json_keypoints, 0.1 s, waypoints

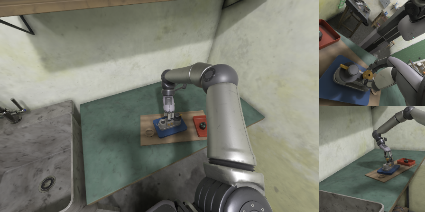R 451 -296 105, 1 0 -100, -86 51 -1, 21, tips 13 23 104, 21 55 105, 5 56 105, -8 34 53. Base. Head -30 48. Camera 120 -41 645, 58 -33 -74, -50 -87 0
{"arm": {"points": [450.6, -295.7, 224.5, 468.7, -306.3, 104.7, 433.7, -285.7, 104.4], "thumb": [12.7, 22.6, 104.4], "index": [20.9, 55.5, 105.4], "middle": [5.4, 56.2, 105.0], "ring": [-8.3, 33.9, 52.5]}, "base": [0.0, 0.0, 0.000], "head": [-0.524, 0.839]}

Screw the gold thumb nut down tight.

{"arm": {"points": [450.9, -295.9, 225.1, 458.0, -307.3, 105.1, 444.0, -285.0, 105.1], "thumb": [14.6, 37.8, 100.3], "index": [18.6, 46.6, 103.4], "middle": [5.2, 50.8, 103.4], "ring": [-8.3, 33.9, 51.8]}, "base": [-0.1, 0.6, 0.000], "head": [-0.521, 0.839]}
